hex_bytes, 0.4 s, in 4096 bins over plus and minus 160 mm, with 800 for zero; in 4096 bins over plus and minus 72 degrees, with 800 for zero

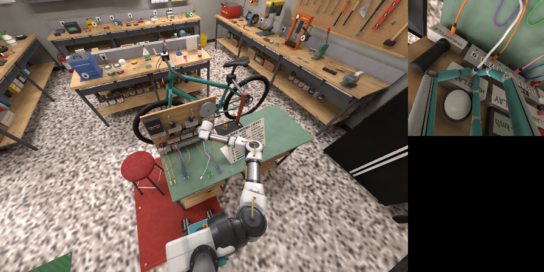R -51 1012 771, -21 87 44, -90 0 -44, 4, tips 0 -18 197, 5 1 200, -1 2 199. Base. Camera 1166, -1 80 59, 100 1 0

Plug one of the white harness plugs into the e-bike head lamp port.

8328037EB800800800BDA8008008008008008007F4800808800800800
